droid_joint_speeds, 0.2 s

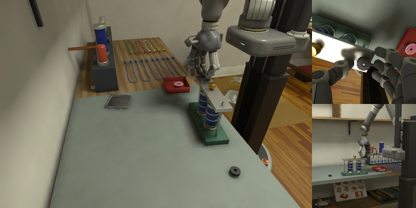R joints -59 18 -31 128 4 43 86, 413 208 188, 0 0 -100, 18 -98 0, 43, tips 0 -34 175, 30 31 178, 0 32 178, -30 31 178. Torso joints 871. Base. Camera 781 907 548, -19 -81 -56, -97 23 -1

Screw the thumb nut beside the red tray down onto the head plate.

[0.46, -0.07, 0.49, -0.01, -0.22, 0.00, -1.86, 0.72, 0.000, 0.000, 0.000, 0.000, 0.000, 0.000, 0.000, 0.000, 0.000, 0.000, 0.000, 0.000, 0.000, 0.000, 0.000, 0.00]
